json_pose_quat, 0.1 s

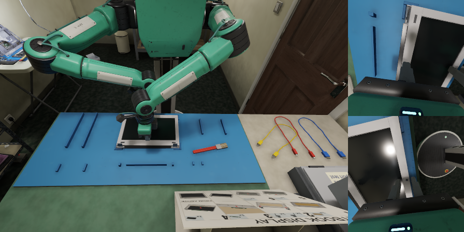R 400 -126 37, 0 0 -100, -99 10 0, 30. L 571 -145 63, 1 0 -100, -99 10 -1, 0. Base. Camera 989 -106 640, -68 12 -72, 13 99 5
{"right": {"position": [0.400, -0.126, 0.037], "rotation": [0.000, 0.669, -0.743, 0.001], "gripper": 0.030}, "left": {"position": [0.571, -0.145, 0.063], "rotation": [0.002, -0.669, 0.743, -0.004], "gripper": 0.000}, "base": [0.000, 0.000, 0.000]}

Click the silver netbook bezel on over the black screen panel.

{"right": {"position": [0.399, -0.126, 0.031]}, "left": {"position": [0.571, -0.145, 0.062]}}
